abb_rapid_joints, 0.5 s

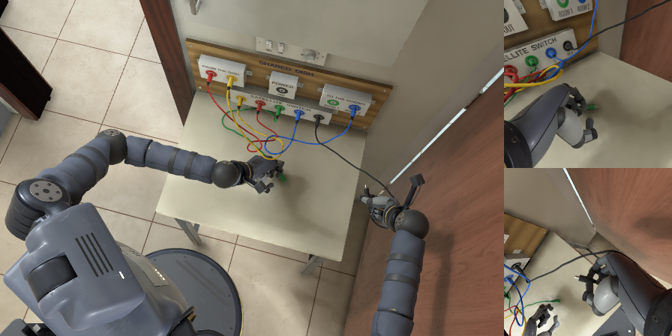R joints 75 53 -85 74 103 -60 77, 617 -267 157, -10 83 -55, 54 -42 -73, 0, tips 16 39 103, 19 58 108, 7 45 63, -10 44 55, -22 42 51. L joints 41 21 -72 94 12 -58 91, 533 -44 26, 4 -45 -89, -100 -10 0, 10, tips 17 -29 107, 17 -65 108, 6 -43 74, -10 -41 66, -22 -39 60. Torso joints 702. Base. Camera 181 -246 1368, 24 20 -95, 64 -77 0
T_ROB_R: MoveAbsJ [74.8,53.5,-84.9,74.0,103.2,-59.5,76.5], vmax, fine, tool0;
T_ROB_R: g_MoveTo 0.0;
T_ROB_R: Set_thumb [15.5,38.9,103.3];
T_ROB_R: Set_index [18.6,57.7,107.9];
T_ROB_R: Set_middle [6.6,44.9,62.9];
T_ROB_R: Set_ring [-9.9,43.6,55.5];
T_ROB_R: Set_little [-21.9,42.1,50.8];
T_ROB_L: MoveAbsJ [40.9,20.9,-72.3,94.4,12.1,-57.8,90.7], vmax, fine, tool0;
T_ROB_L: g_MoveTo 10.3;
T_ROB_L: Set_thumb [17.4,-29.0,106.6];
T_ROB_L: Set_index [17.5,-65.1,107.7];
T_ROB_L: Set_middle [6.4,-43.3,73.8];
T_ROB_L: Set_ring [-9.8,-40.7,66.4];
T_ROB_L: Set_little [-21.6,-39.2,59.7];
Set_torso [702.2];
Set_base [0.0,0.0,0.0];

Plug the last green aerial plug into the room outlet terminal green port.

T_ROB_R: MoveAbsJ [74.8,53.3,-84.8,73.6,103.2,-59.5,76.3], vmax, fine, tool0;
T_ROB_R: g_MoveTo 0.6;
T_ROB_R: Set_thumb [22.4,64.2,83.3];
T_ROB_R: Set_index [25.5,28.4,83.5];
T_ROB_R: Set_middle [6.6,45.0,62.8];
T_ROB_R: Set_ring [-10.0,43.7,55.4];
T_ROB_R: Set_little [-21.6,42.1,50.7];
T_ROB_L: MoveAbsJ [41.4,20.3,-72.1,92.4,12.8,-56.5,89.9], vmax, fine, tool0;
T_ROB_L: g_MoveTo 10.5;
T_ROB_L: Set_thumb [18.1,-28.2,106.5];
T_ROB_L: Set_index [17.7,-65.8,107.4];
T_ROB_L: Set_middle [6.4,-43.5,73.9];
T_ROB_L: Set_ring [-9.8,-40.6,67.1];
T_ROB_L: Set_little [-21.4,-39.2,59.7];
